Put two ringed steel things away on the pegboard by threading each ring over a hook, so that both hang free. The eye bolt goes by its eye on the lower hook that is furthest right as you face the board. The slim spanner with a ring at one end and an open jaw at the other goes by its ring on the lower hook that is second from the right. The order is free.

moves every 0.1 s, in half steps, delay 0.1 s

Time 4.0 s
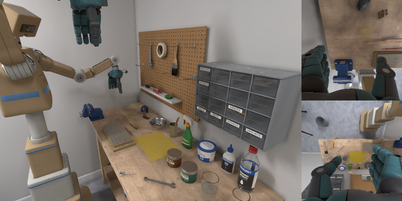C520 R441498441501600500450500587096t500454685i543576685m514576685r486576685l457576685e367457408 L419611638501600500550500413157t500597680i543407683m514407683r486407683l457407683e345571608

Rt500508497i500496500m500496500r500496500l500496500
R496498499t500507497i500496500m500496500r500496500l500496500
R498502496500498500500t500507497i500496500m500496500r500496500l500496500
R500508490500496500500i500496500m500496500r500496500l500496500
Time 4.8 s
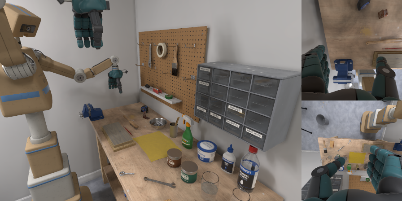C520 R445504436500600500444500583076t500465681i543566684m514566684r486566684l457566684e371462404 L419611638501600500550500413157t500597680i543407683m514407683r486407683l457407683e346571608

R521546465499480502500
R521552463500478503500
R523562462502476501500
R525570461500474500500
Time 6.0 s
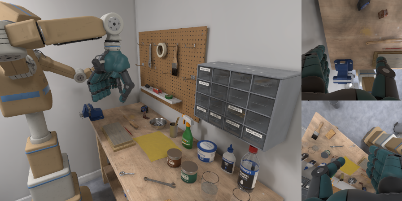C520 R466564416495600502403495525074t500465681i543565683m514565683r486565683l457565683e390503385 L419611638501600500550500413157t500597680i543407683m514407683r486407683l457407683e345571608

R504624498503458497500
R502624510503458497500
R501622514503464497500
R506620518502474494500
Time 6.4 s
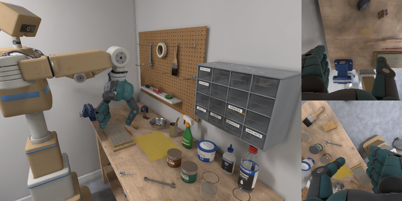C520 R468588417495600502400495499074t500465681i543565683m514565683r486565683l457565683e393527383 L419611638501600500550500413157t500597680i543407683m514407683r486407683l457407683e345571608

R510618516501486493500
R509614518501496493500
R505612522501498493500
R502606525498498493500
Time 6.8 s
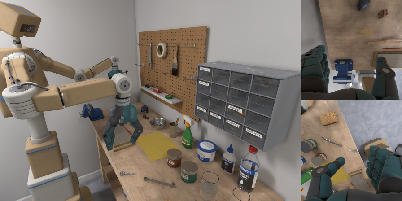C520 R470615421499600503400499491074t500465681i543565683m514565683r486565683l457565683e394550386 L419611638501600500550500413157t500597680i543407683m514407683r486407683l457407683e345571608

R499600530498500493500
R495594535
R493590533499504494500
R492584532497506495500
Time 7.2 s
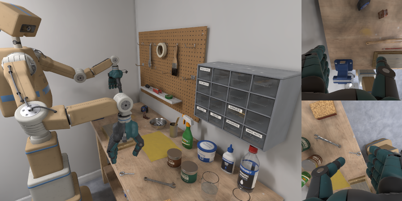C520 R470639429502600502400502492074t500465681i543565683m514565683r486565683l457565683e391570394 L419611638501600500550500413157t500597680i543407683m514407683r486407683l457407683e345571608

R490576528497510495500
R490566528498510496500
R487558525497510497500
R487550525497508497500
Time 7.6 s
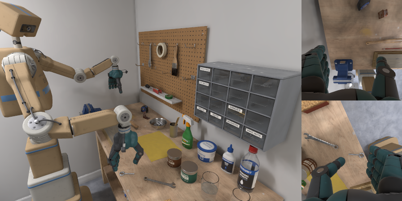C520 R468654435504600500400504499074t500465681i543565683m514565683r486565683l457565683e388582402 L419611638501600500550500413157t500597680i543407683m514407683r486407683l457407683e345571608

R488542521500506497500
R488532518500506497500
R490524515498504499500
R493514512498502499500
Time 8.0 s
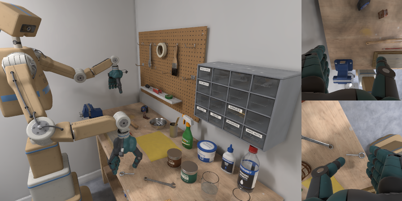C520 R467661438505600499400505502074t500465681i543565683m514565683r486565683l457565683e386589407 L419611638501600500550500413157t500597680i543407683m514407683r486407683l457407683e345571608

R495506506
hold
hold
hold
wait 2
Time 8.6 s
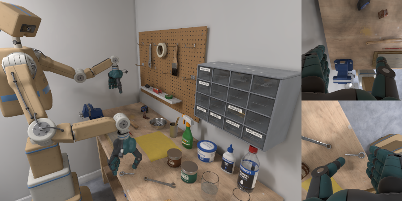C520 R467662439505600499400505502074t500465681i543565683m514565683r486565683l457565683e385590408 L419611638501600500549500413157t500597680i543407683m514407683r486407683l457407683e345571608

R499494502
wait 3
R497498500
R497502500
R496504502
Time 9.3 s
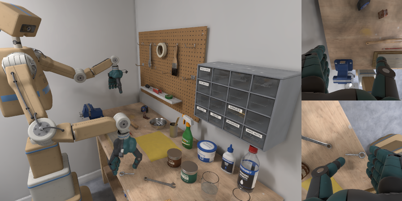C520 R467662439505600499400505502074t500465681i543565683m514565683r486565683l457565683e386590408 L419611638501600500550500413157t500597680i543407683m514407683r486407683l457407683e345571608

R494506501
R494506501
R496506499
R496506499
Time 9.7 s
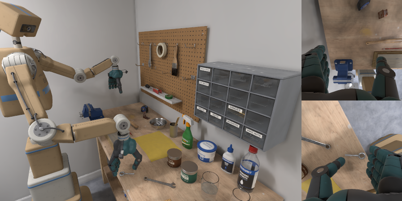C520 R466665439505600499400505502074t500465681i543565683m514565683r486565683l457565683e385591409 L419611638501600500550500413157t500597680i543407683m514407683r486407683l457407683e345571608

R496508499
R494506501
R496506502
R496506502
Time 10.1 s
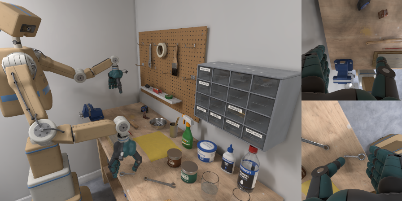C520 R466667439505600499400505502074t500465681i543565683m514565683r486565683l457565683e385592410 L419611638501600500550500413157t500597680i543407683m514407683r486407683l457407683e345571608

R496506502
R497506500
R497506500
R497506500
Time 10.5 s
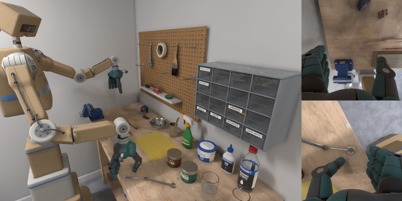C520 R466669439505600499400505502074t500465681i543565683m514565683r486565683l457565683e384593411 L419611638501600500550500413157t500597680i543407683m514407683r486407683l457407683e345571608

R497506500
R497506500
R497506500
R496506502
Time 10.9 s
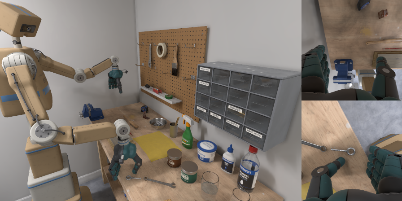C520 R466672439505600499400505502074t500465681i543565683m514565683r486565683l457565683e384593412 L419611638501600500550500413157t500597680i543407683m514407683r486407683l457407683e345571608

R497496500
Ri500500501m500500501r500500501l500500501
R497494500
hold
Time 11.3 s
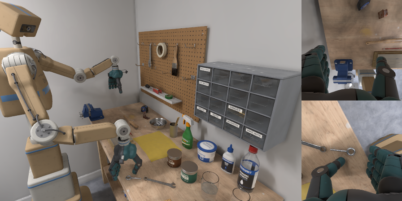C520 R466672439505600499400505502074t500465681i543565684m514565684r486565684l457565684e385593412 L419611638501600500550500413157t500597680i543407683m514407683r486407683l457407683e345571608

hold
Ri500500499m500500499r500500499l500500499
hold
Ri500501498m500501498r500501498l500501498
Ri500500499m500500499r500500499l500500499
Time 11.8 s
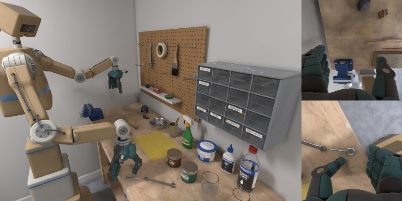C520 R466671439505600499400505502074t500465681i543565683m514565683r486565683l457565683e384593412 L419611638501600500550500413157t500597680i543407683m514407683r486407683l457407683e345571608

Ri500500501m500500501r500500501l500500501
Ri500500501m500500501r500500501l500500501
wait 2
R497484500
R500474497500502500500
R511476486500504500500
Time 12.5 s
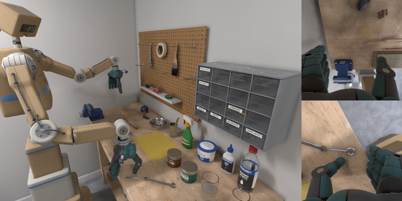C520 R466670439505600499400505502074t500465681i543565684m514565684r486565684l457565684e384592411 L419611638501600500550500413157t500597680i543407683m514407683r486407683l457407683e345571608

R525484476500506500500
R531492471500508500500
R533494473500508500500
R526496475500506497500
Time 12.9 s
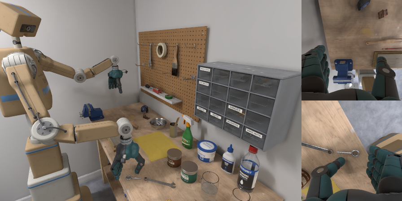C520 R473668434504600499400505508074t500465681i543565684m514565684r486565684l457565684e390589411 L419611638501600500550500413157t500597680i543407683m514407683r486407683l457407683e345571608

R517496483500504497500
R505496491
hold
hold
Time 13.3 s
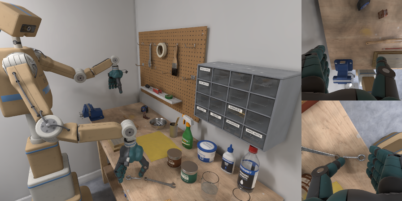C520 R476668431505600499401505510074t500465681i543565684m514565684r486565684l457565684e391588412 L419611638501600500550500413157t500597680i543407683m514407683r486407683l457407683e345571608

hold
hold
R497500500
R499504502
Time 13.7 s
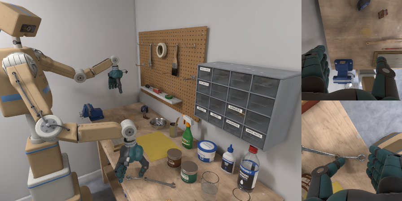C520 R476669431505600499401505510074t500465681i543565684m514565684r486565684l457565684e391588412 L419611638501600500550500413157t500597680i543407683m514407683r486407683l457407683e345571608

R499506502
R497506500
R496506499
R497506500
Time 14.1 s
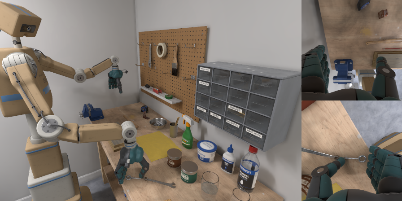C520 R476671431505600499401505509074t500465681i543565684m514565684r486565684l457565684e392588413 L419611638501600500550500413157t500597680i543407683m514407683r486407683l457407683e345571608

R497506500
R497504500
R496496502
Ri500499500m500499500r500499500l500499500
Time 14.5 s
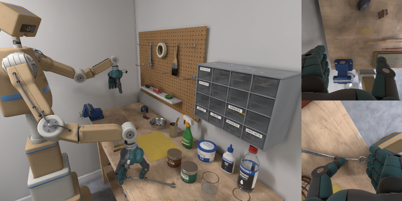C520 R476671431505600499401505509074t500465680i543565684m514565684r486565684l457565684e392589414 L419611638501600500550500413157t500597680i543407683m514407683r486407683l457407683e345571608

R496496499
Rt500500499
hold
hold
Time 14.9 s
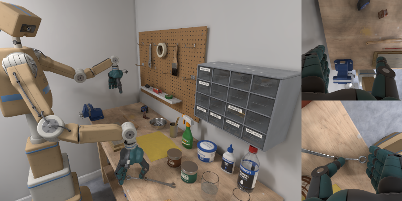C520 R476671431505600499401505509074t500465680i543564683m514564683r486564683l457564683e392589414 L419611638501600500550500413157t500597680i543407683m514407683r486407683l457407683e345571608

hold
Ri500501500m500501500r500501500l500501500
Rt500500501
hold
R497496500
hold
Ri500490500m500490500r500490500l500490500
Ri500487500m500487500r500487500l500487500
Ri500487500m500487500r500487500l500487500
R497496500i500487500m500487500r500487500l500487500
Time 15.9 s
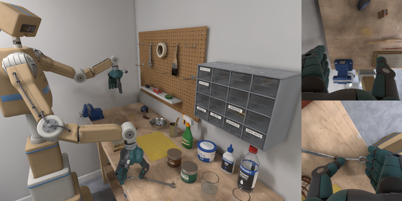C520 R476671431505600499401505509064t500465681i543554684m514555684r486555684l457554684e392589414 L419611638501600500550500413157t500597680i543407683m514407683r486407683l457407683e345571608

Ri500487499m500487499r500487499l500487499
Ri500487499m500487499r500487499l500487499
Ri500488499m500488499r500488499l500488499
Rt500501499i500491500l500491500
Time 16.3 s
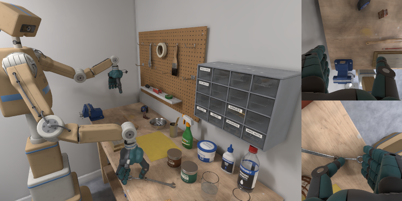C520 R476671431505600499401506509054t500464681i543543683m514543683r486543683l457543683e392589414 L419611638501600500550500413157t500597680i543407683m514407683r486407683l457407683e345571608

Rt500503498m500495500r500495500
Rt500506497m500499500r500499500
hold
hold
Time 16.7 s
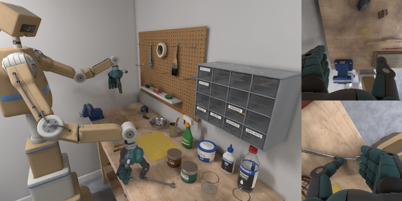C520 R476671431505600499401505509051t500462680i543539683m514539683r486539683l457539683e392589414 L419611638501600500550500413157t500597680i543407683m514407683r486407683l457407683e345571608

Rt500505501i500493501m500493501r500493501l500493501
Rt500508501i500495502m500495502r500495502l500495502
Rt500510501
Rt500513500m500498501r500498501
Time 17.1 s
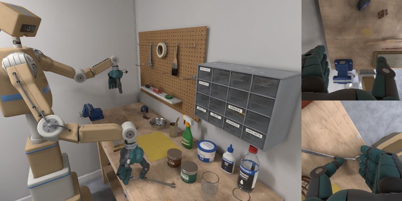C520 R476671431505600499401505509050t500461682i543537685m514537685r486537685l457537685e392588414 L419611638501600500550500413157t500597680i543407683m514407683r486407683l457407683e345571608

Rt500516498m499498500r501498500
Rt500519495m499497500r501497500
Rt500517495m499496499r501497499
hold
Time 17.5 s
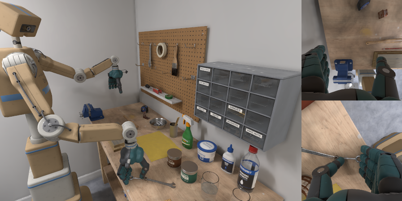C520 R476671431505600499401505509050t500463682i543539686m514539686r486539686l457539686e392588414 L419611638501600500550500413157t500597680i543407683m514407683r486407683l457407683e345571608

hold
hold
R493478502501502498500
R498450506501506498500
R524418530510522498500
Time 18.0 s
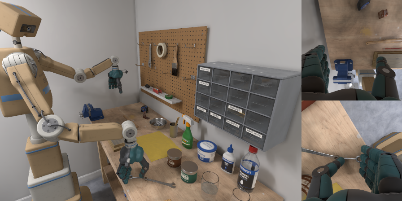C520 R476666432505600499401505511050t500464682i543539686m514539686r486539686l457539686e392587412 L419611638500600500550500413157t500597680i543407683m514407683r486407683l457407683e345571608

R545402558517542498500
R560392572520550498500
R560394572520550501500
R556394570521550499500
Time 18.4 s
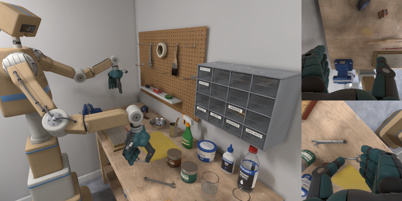C520 R488646445508599510411502545050t500464682i543539686m514540686r486540686l457539686e402580415 L419611638501600500550500413157t500597680i543407683m514407683r486407683l457407683e345571608

R556396570521550499500
R556394567521550499500
R555394569521550499500
R554394570523550498500
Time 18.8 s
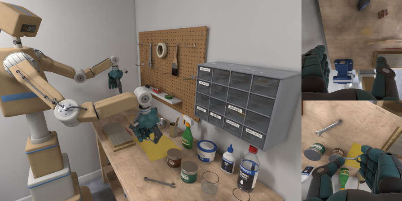C520 R501624460514597521434493575050t500464682i543539686m514540686r486540686l457539686e412571422 L419611638501600500550500413157t500597680i543407683m514407683r486407683l457407683e345571608

R555396571523550498500
R554396570523550498500
R554394570524550499500
R554394570524550499500
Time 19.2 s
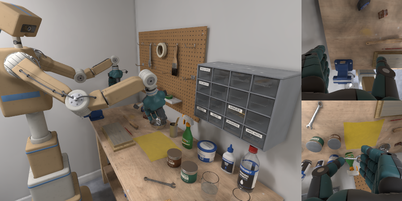C520 R514602476524592530466479592050t500464682i543539686m514540686r486540686l457539686e421563431 L419611638501600500550500413157t500597680i543407683m514407683r486407683l457407683e345571608

R554394570524550496500
R551396570524550496500
R551394570524550496500
R552394572524550496500
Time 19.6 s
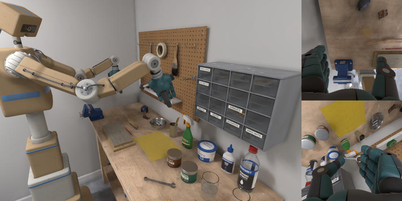C520 R527580491538586534501463593050t500464682i543539686m514540686r486540686l457539686e428553444 L419611638501600500550500413157t500597680i543407683m514407683r486407683l457407683e345571608

R550394572524550496500
R550394572525552495500
R548398571525550495500
R537418556521540494500
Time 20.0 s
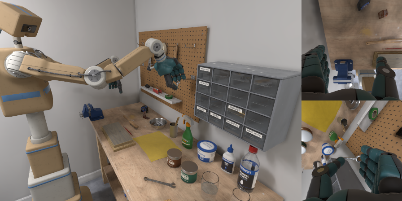C520 R541556509553579532536445575050t500464682i543540686m514540686r486540686l457539686e432539460 L419611638501600500550500413157t500597680i543407683m514407683r486407683l457407683e345571608

R522442539514528493500
R507472516507514495500
R497490503
hold
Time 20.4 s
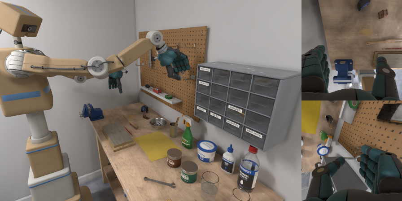C520 R544551512557577530542442569050t500464682i543540686m514540686r486540686l457539686e433533466 L419611638501600500550500413157t500597680i543407683m514407683r486407683l457407683e345572608

hold
R496506502
R498512506
R498516506
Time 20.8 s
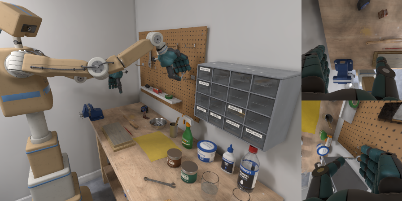C520 R545554513557576530542441570050t500464682i543540686m514540686r486540686l457539686e433534467 L419611638501600500550500413157t500597680i543407683m514407683r486407683l457407683e345571608

R498516506
R497518503
R497516503
R497512503
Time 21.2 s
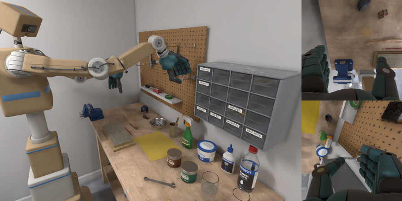C520 R546558514557576530542441570050t500464682i543540686m514540686r486540686l457539686e432535468 L419611638501600500550500413157t500597680i543407683m514407683r486407683l457407683e345571608

R496508502
R496506502
R494506501
R493508502
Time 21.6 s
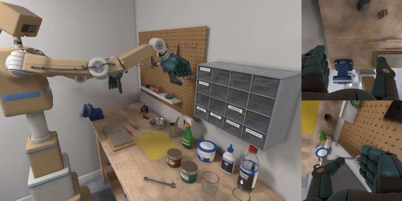C520 R547561514557576530542442570050t500464682i543540686m514540686r486540686l457539686e432534469 L419611638501600500550500413157t500597680i543407683m514407683r486407683l457407683e345571608

R494508501
R496512502502500494500
R495518503505500488500t500502498
R495522503507500485500t500503497
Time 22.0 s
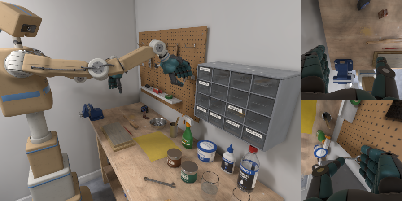C520 R548562514561573531539438568050t500463682i543539686m514540686r486540686l457539686e432539467 L419611638501600500550500413157t500597680i543407683m514407683r486407683l457407683e345571608

R498526506509500486500t500502497
R501528508510502485500t500504496
R504530511511502483500t500508496
R506528515514502483500t500512496
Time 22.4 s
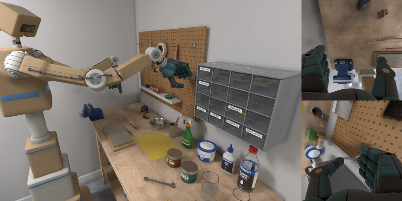C520 R549565515570561537531427561051t500460679i543537685m514537685r486537685l457537685e429551461 L419611637501600500550500413157t500597680i543407683m514407683r486407683l457407683e345571608

R506526518514504483500t500516497
Rt500514499
R499498504499500502500t500513499
Rt500513499
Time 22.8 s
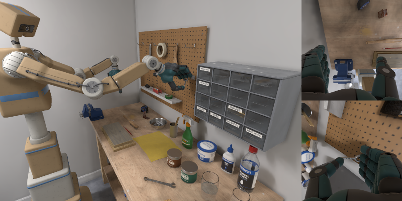C520 R550566515574554541527421555051t500460680i543537685m514537685r486537685l457537685e427557458 L419611638501600500550500413157t500597680i543407683m514407683r486407683l457407683e346570608

hold
hold
R498498506 L494496498
hold
